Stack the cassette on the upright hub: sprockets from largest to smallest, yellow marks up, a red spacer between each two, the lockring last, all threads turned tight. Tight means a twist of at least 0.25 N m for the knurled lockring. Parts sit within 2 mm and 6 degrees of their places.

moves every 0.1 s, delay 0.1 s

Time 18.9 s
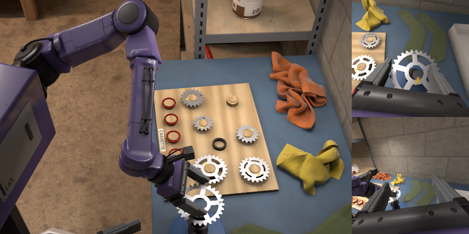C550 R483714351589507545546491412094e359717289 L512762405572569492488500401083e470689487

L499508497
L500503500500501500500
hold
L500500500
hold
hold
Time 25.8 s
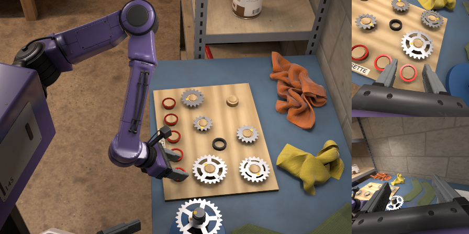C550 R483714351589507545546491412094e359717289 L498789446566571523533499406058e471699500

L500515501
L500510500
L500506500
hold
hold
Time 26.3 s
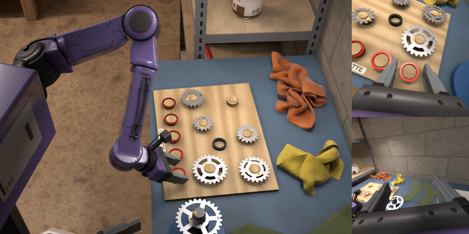C550 R483714351589507545546491412094e359717289 L498794447566571523533499406058e472702498

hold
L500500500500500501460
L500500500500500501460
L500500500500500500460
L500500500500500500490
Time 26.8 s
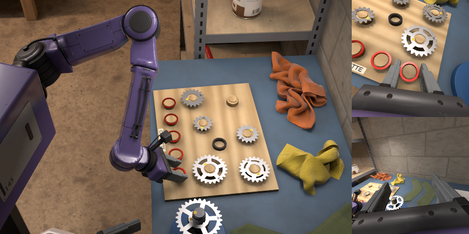C550 R483714351589507545546491412094e359717289 L498794447566572523533500406043e472702498

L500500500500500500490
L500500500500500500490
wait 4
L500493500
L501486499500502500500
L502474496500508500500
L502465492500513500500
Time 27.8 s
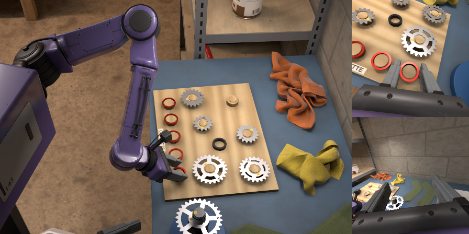C550 R483714351589507545546491412094e359717289 L498794447566572523533500406043e472701499

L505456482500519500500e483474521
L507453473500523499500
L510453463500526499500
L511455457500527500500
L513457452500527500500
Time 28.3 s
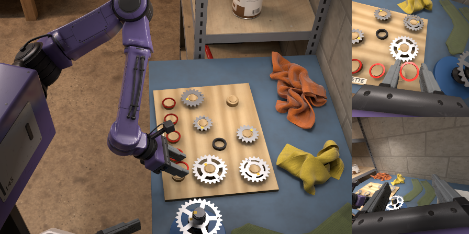C550 R483714351589507545546491412094e359717289 L500779441569572509514500401044e467692506

L513460450500527500500
L513464447500527500500
L514469445500527500500
L515478441500527500500
L515487440499527500500
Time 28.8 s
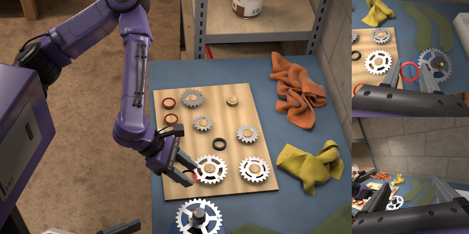C550 R483714351589507545546491412094e359717289 L505764422568572485478500402043e465689506

L514499444499526500500
L512509452499523500500
L508517467499518500500
L504520480499513500500
L501516492
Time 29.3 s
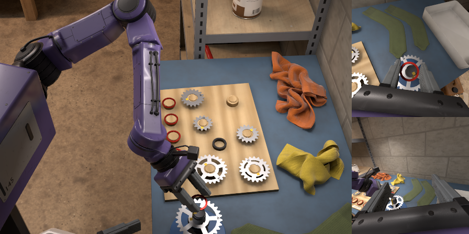C550 R483714351589507545546491412094e359717289 L511761400558572462445500417043e469692499

L500510497500504500500
hold
hold
hold
hold
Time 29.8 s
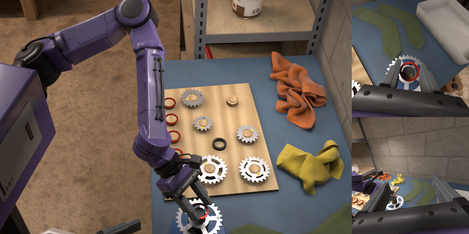C550 R483714351589507545546491412094e359717289 L511765398555572458439500421043e470694498

L500501501
L500502501
L500504501
L499506501
L499507500
L499507500
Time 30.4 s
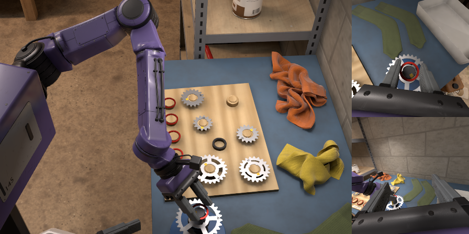C550 R483714351589507545546491412094e359717289 L511767398555572458439500420043e470695498

L500507500
L500507500
L500507500
L500507500
L500507500
